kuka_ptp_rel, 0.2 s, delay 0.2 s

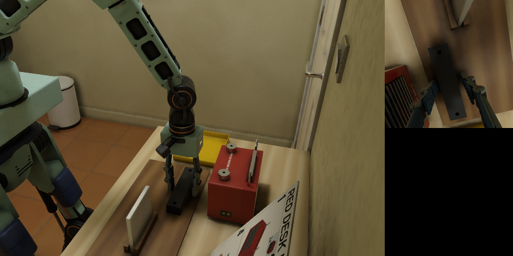R joints 3 50 11 102 -18 29 -70, 521 51 37, 0 0 -100, -100 0 0, 56. Torso joints 427. Base. Camera 745 -616 660, -24 81 -53, 96 29 0

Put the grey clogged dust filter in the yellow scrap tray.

PTP_REL {A1 1.28, A2 -4.82, A3 1.73, A4 0.65, A5 1.13, A6 4.29, A7 -0.90}
GRIP(33.9)
